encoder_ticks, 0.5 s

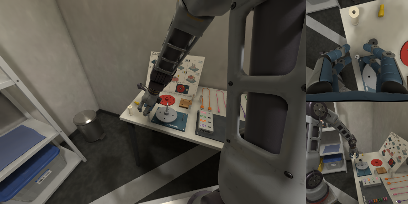R joints -10 17 126 31 24 24, 780 136 91, 23 26 -94, 75 -66 0, 31, tips 18 -23 146, 18 23 146, -18 23 147, -18 -23 146. Torso joints 331. Base. Head -10 39. Camera 321 175 514, 77 -14 -63, -17 -98 0
1938,2245,3478,2404,2325,2320,31,18,-23,146,18,23,146,-18,23,147,-18,-23,146,331,0,0,2048,1934,2489

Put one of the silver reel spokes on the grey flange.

1937,2289,3493,2486,2277,2232,31,18,-24,146,18,23,146,-18,23,146,-18,-23,146,331,0,0,2048,1934,2489
